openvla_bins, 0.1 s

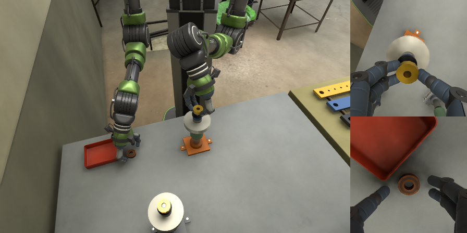R -186 142 852, 5 61 79, 42 -74 53, 60, tips 0 -39 146, 12 38 147, -12 39 147. L 77 -24 696, 3 60 80, 65 60 -47, 22, tips 0 20 144, 12 -21 146, -12 -18 145. Base. Camera 776, -6 -62 -78

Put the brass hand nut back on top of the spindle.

128 128 128 128 128 128 103 128 133 127 128 125 127 128 124 127 128 128 128 128 128 128 14 128 128 128 128 128 128 128 128 128 128 128 128
